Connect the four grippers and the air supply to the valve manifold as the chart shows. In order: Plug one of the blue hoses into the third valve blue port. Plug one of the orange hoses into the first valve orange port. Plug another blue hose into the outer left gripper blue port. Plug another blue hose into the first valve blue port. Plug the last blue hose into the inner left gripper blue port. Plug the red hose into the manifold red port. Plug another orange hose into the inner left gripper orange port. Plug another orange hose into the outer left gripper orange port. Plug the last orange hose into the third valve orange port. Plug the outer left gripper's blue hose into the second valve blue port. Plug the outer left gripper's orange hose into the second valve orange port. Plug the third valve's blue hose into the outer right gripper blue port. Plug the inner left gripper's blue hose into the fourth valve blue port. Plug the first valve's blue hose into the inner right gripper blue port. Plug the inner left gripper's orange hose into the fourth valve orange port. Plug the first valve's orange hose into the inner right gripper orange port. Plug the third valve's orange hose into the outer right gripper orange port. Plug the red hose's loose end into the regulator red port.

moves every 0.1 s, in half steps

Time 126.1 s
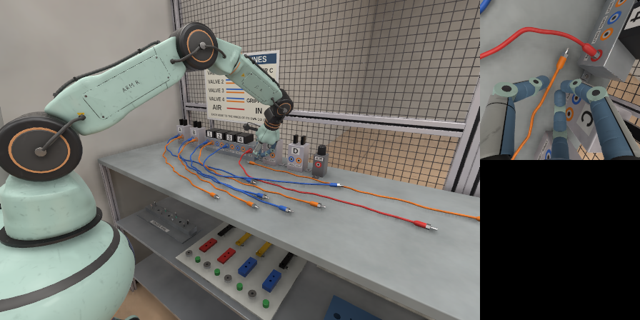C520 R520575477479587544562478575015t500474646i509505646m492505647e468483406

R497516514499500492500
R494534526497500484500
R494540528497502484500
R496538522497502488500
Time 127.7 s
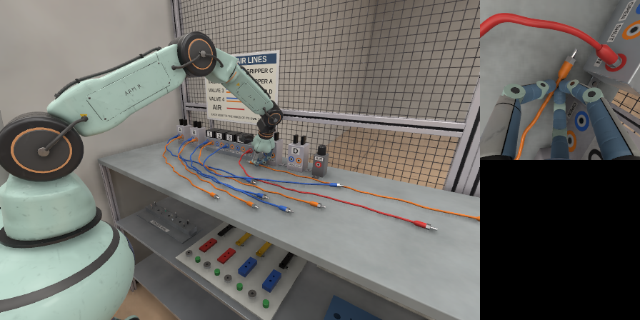C520 R519587482489590542560473575003t500485645i506502648m494503648e467486411

Rt500502502
R502510502t500502501m504498498
Rt500503499i489495494m510494494
Rt500513493i476487483m524486483
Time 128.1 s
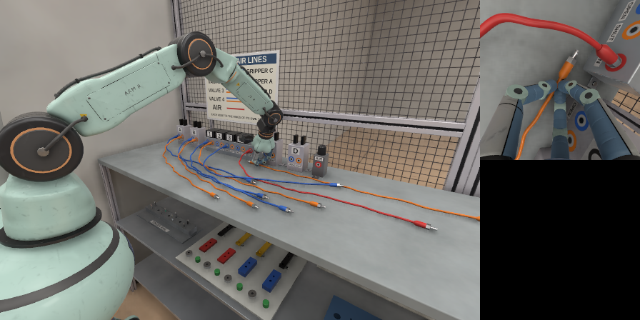C520 R519587482489590542560473575001t500487646i505502649m495503649e467486411

Rt500522487i465481470m534480470
R500510502t500524484i463480464m537479465
Ri463481465
R498502500t500523485
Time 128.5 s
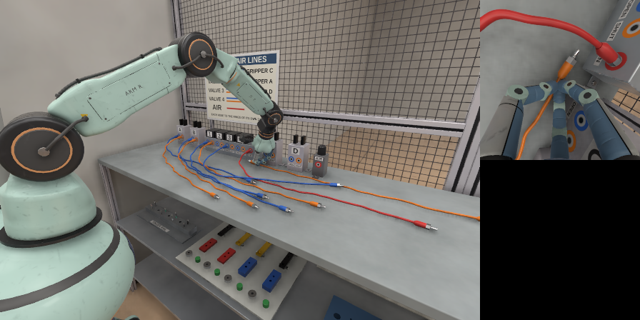C520 R519587482489590542560472575000t500488645i505500648m496501648e467487411

R498494498m535481466
R500488494
R505482488t500518489i468485473m530484474
R508474481t500512494i475488482m524488483
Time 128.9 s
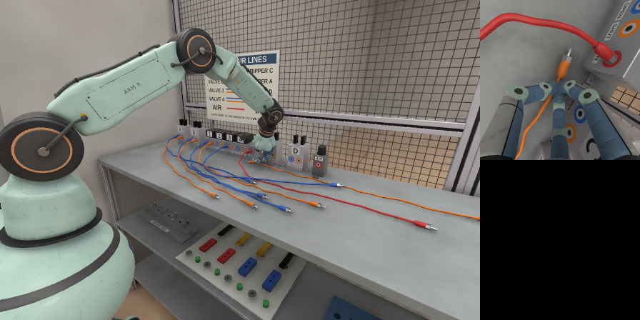C520 R520585481489590542560472575000t500488645i505500648m496501648e466485410

R506470474t500509495i479490485m520490486
R504464474
R502460476t500510495
R497462484
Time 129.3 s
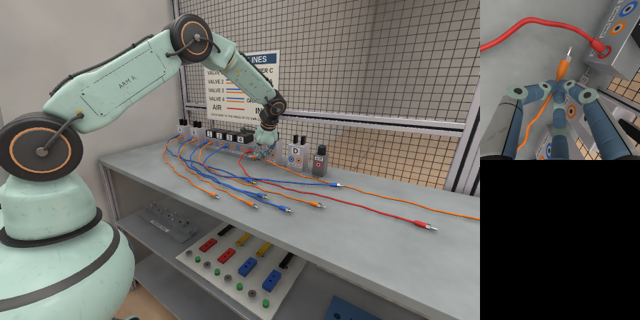C520 R520576475489590542560472575000t500487645i505499648m495501648e465479406

R495466492
R496480496
hold
hold
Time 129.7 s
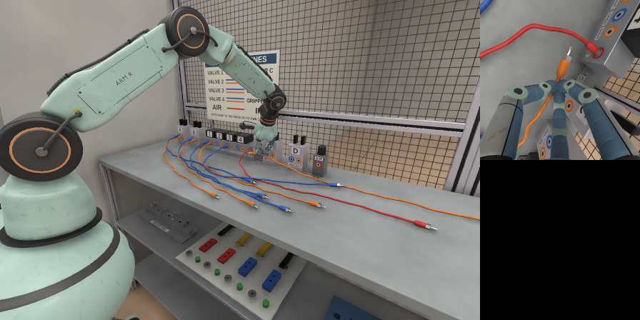C520 R520573474489590542560472575000t500487645i506499648m495501648e463475404

hold
hold
R490494505496510500500
R477490508494522500500
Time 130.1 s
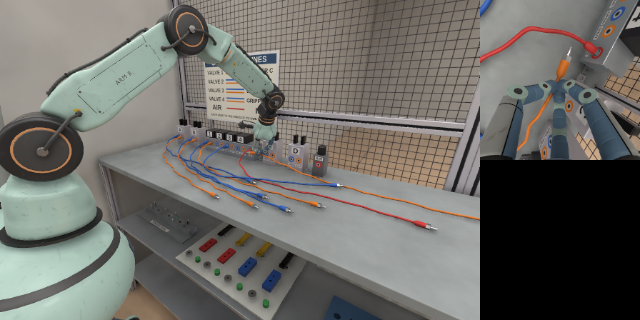C520 R518572475491591541564474572000t500487645i506499648m495501648e462475404

R467486511492528501500
R463484513490534501500
R461484515490538501500
R459484515490540501500t500512494i476490484m522489484
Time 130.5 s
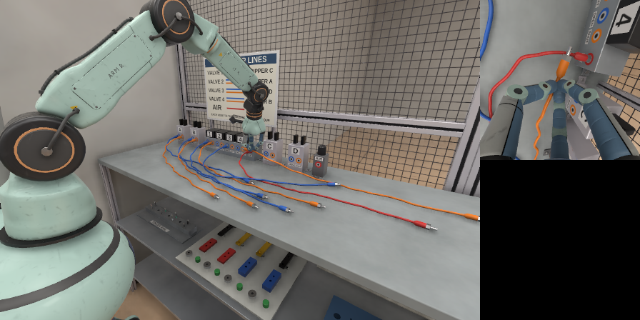C520 R512569477500593536579478557000t500487645i506499648m496501648e455468405

R457484514490540501500t500510495i478491486m520490486
R456486516492540501500
R456488516494542501500
R456490516494542500500
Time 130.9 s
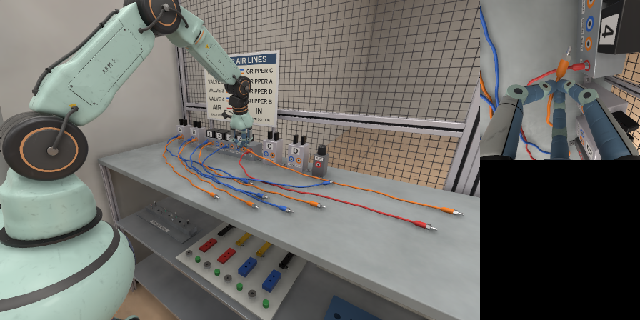C520 R501566481510595529594482528000t500487645i506499648m496501648e446463407

R456494516496542500500
R456496516500540498500
R453498516504540498500
R453500516506542499500
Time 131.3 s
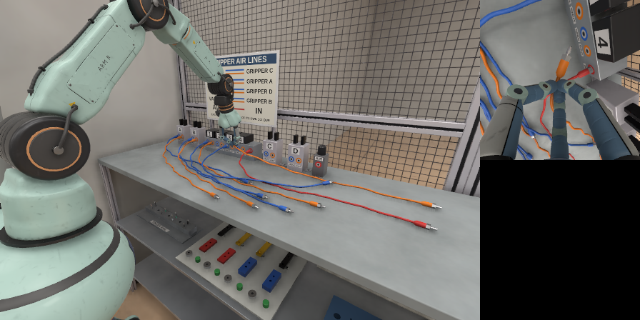C520 R491565485520595525598480498000t500487645i506499649m496501648e439459408

R451504516506542500500
R448508518508540501500
R448510518512540501500
R448512518516538501500
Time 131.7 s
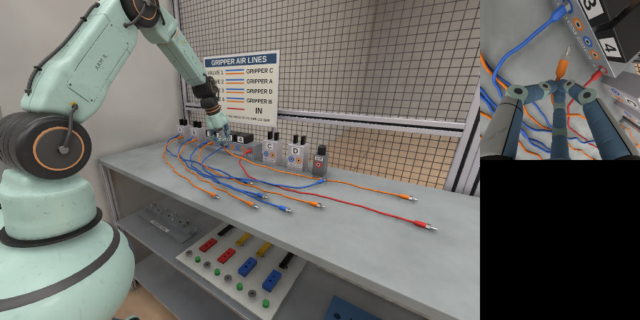C520 R481567489527593525593482467000t500487645i506499649m496501648e433458410

R452516520516538503500
R462520523516538503500
R480526526518538503500
R496530530518536503500
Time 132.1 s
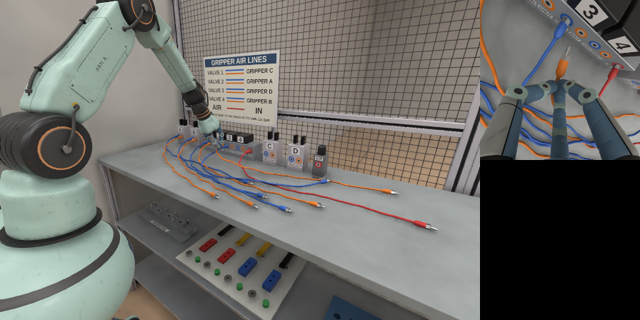C520 R474571494532591528582489443000t500487645i506499649m496501648e429459414

R506528525514528503500
R508522519510520503500
R505512508506510502500
hold
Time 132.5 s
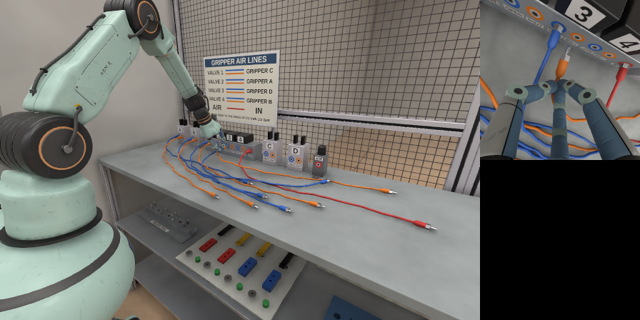C520 R476576498534589530572495431000t500487645i506499649m496501648e430463418

hold
hold
hold
R510502505500502500500
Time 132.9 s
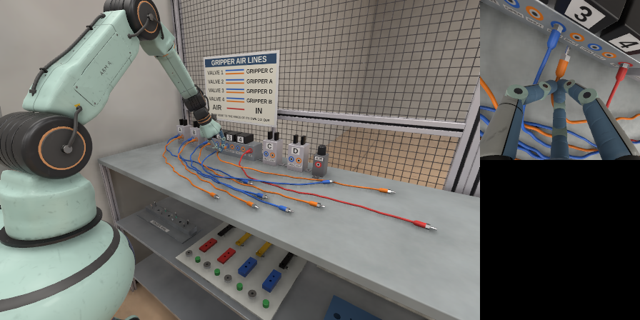C520 R476576498534589530572496431000t500487645i506499649m496501648e430463418

R515502507
R515502507
R512502505
R508502503
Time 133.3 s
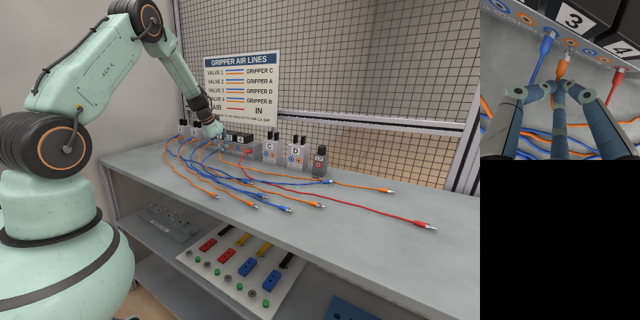C520 R479576499534589530571496430000t500487645i506499649m496501648e431465419

hold
hold
hold
hold
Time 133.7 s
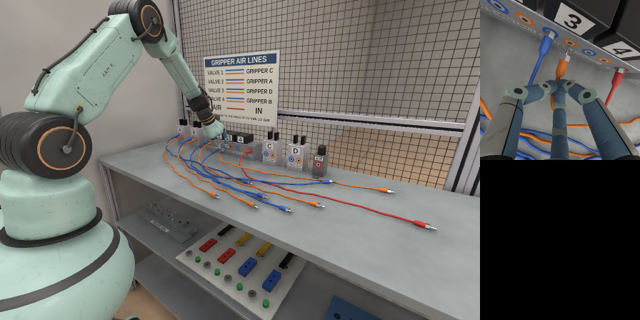C520 R479576499534589530571496430000t500487645i506499649m496501648e432465419

hold
hold
hold
hold
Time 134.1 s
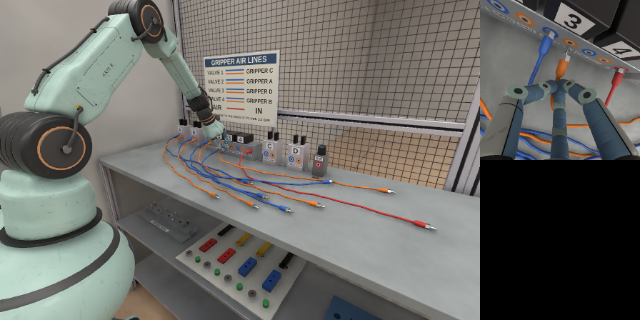C520 R479576499534589530571496430000t500487645i506499649m496501648e432465419

hold
hold
hold
hold
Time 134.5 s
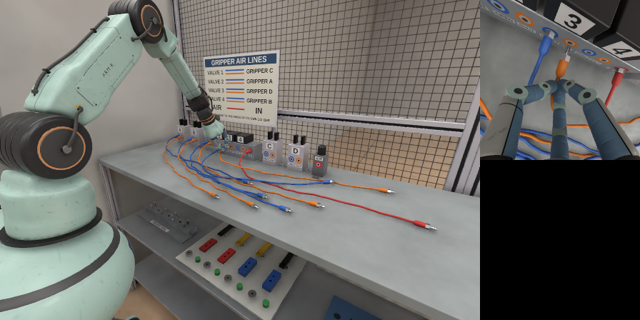C520 R479576499534589530571496430000t500487645i506499649m496501648e432465419

hold
R502502502498500500500
R504504504
R505506506
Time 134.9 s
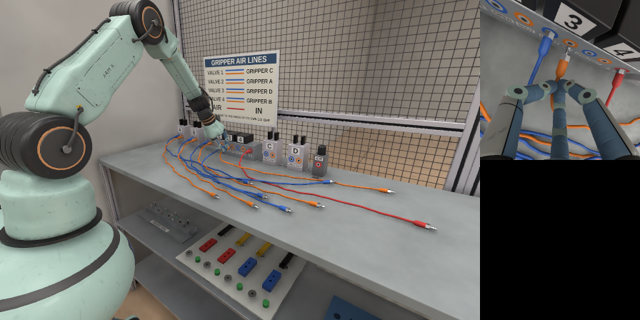C520 R480577500535589529571495430000t500487645i506499649m496501648e432466420

R506504504
R504504504
R504502504
R504500504
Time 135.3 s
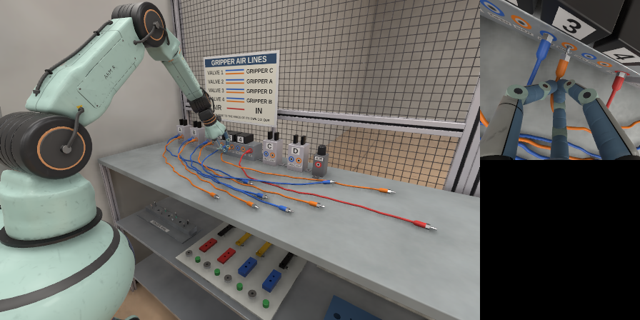C520 R481578501535589529572495430000t500487645i506499649m496501648e432467420

R503500506
hold
hold
hold
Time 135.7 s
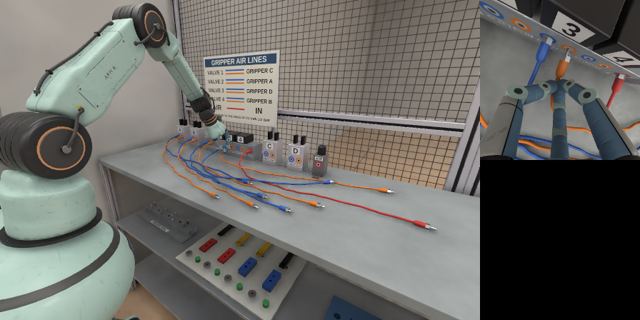C520 R481578501535589529572495430000t500487645i506499649m496501648e433467421

hold
R502500502
R505500506
R509500511
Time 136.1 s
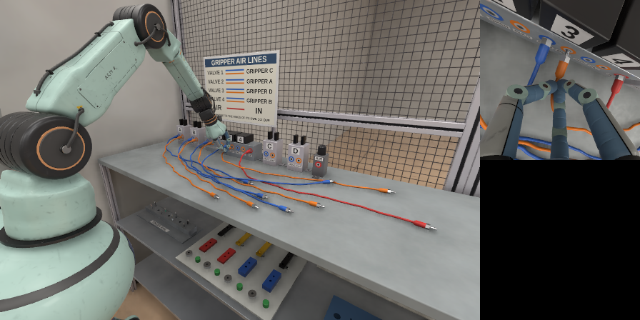C520 R481578502534589529572495430000t500487645i506499649m496501648e433468421

R513500515t500513494i474490482m523488483
R515498517t500515491i471488478m526486479
R514498519t500518490i469486475m529484476
R514500521t500520488i466485471m532483472
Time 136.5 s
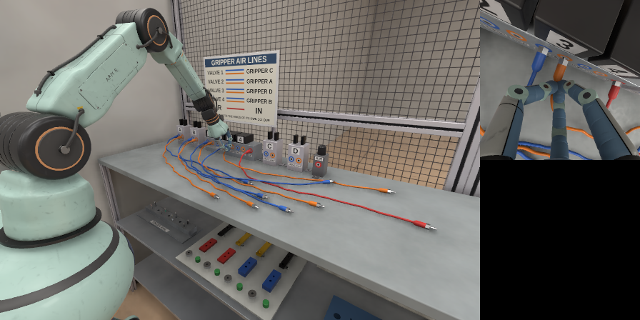C520 R484577504534590528572495430000t500489645i505499648m495501648e434470422

Rt500522486i464483467m535482467
Rt500522485i463483465m536481465
R502500504
R498500498
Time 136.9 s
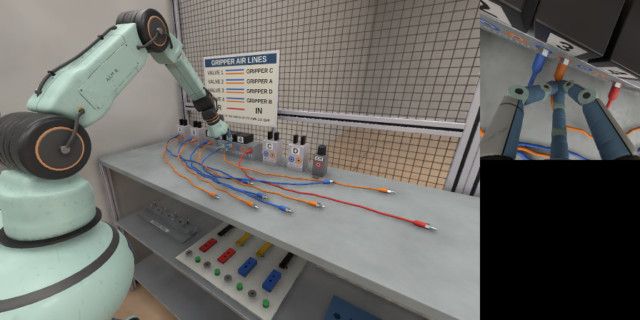C520 R483577504534590529572495430000t500489644i505499648m495500648e434470423

R495500492
R493502489
R495502492m536482466
hold
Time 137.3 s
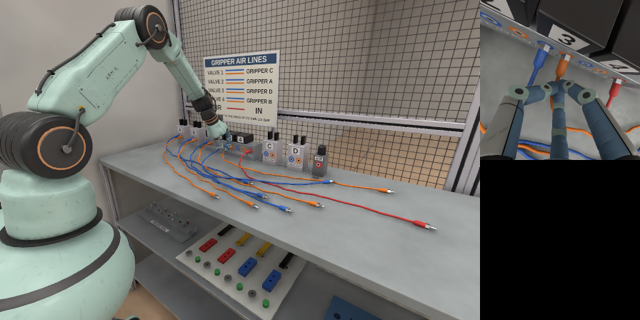C520 R482577503535589529572495430000t500490644i505498648m496500648e433468422

hold
hold
Rt500510494i471488476m527487477
Rt500484503i505508501m494506501
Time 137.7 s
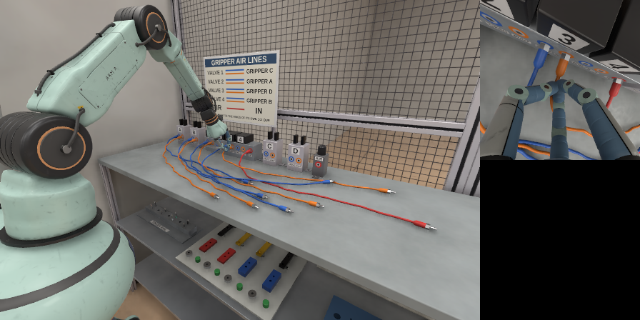C520 R482577503535589529572495430000t500489644i506497648m496500647e433468421

hold
Ri504509500m495505500
Rt500494501i501504499m498502499
hold
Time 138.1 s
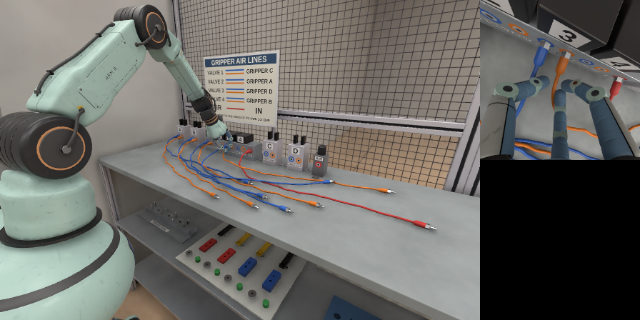C520 R482578503535589529571495430014t500474647i509505647m492505647e433468421

Ri499500499
hold
hold
R498498500
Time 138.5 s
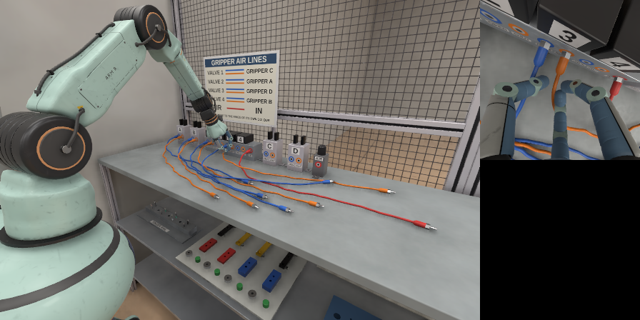C520 R482578503535589529571495430014t500474647i508505647m492505646e433468421

R496480496
R491460489
R484444479
R477436468
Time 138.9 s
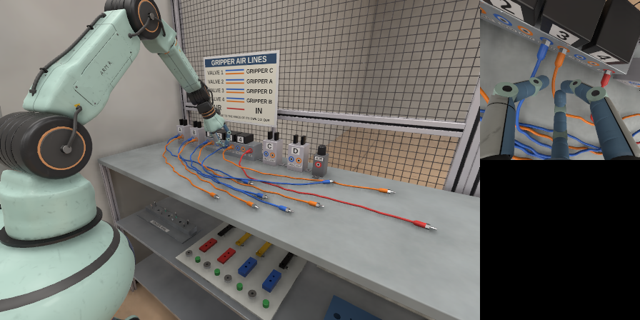C520 R480570500535589529571495430015t500474647i508505647m492505646e431463417

R466440453
R457450442
R453456438
R455462440
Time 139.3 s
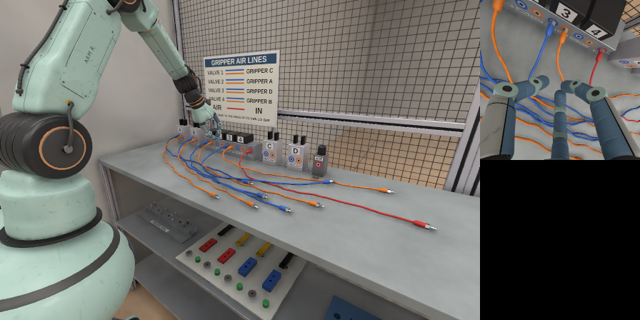C520 R471558488535589529572495430015t500474647i508505647m492505646e424451404

R464470453
R475480468
R487492485
hold
